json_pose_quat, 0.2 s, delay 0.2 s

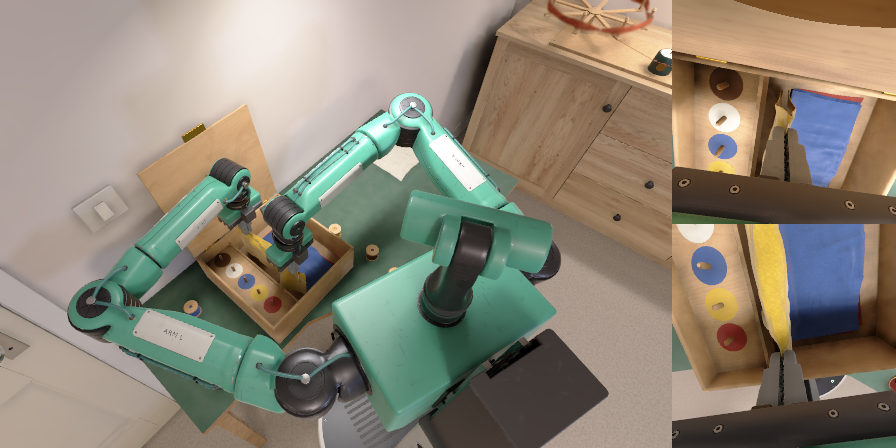R 380 152 159, -1 4 -100, 34 -94 -4, 2. L 559 212 149, 0 4 -100, 34 -94 -4, 2. Base. Camera -93 271 1019, 51 -27 -82, -48 -87 -2
{"right": {"position": [0.380, 0.152, 0.159], "rotation": [0.019, -0.984, -0.175, 0.003], "gripper": 0.002}, "left": {"position": [0.559, 0.212, 0.149], "rotation": [0.018, -0.984, -0.175, -0.001], "gripper": 0.002}, "base": [0.000, 0.000, 0.000]}

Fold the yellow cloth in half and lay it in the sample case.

{"right": {"position": [0.387, 0.131, 0.147], "rotation": [0.034, -0.984, -0.175, 0.009], "gripper": 0.000}, "left": {"position": [0.566, 0.191, 0.138], "rotation": [0.031, -0.984, -0.175, 0.002], "gripper": 0.000}}
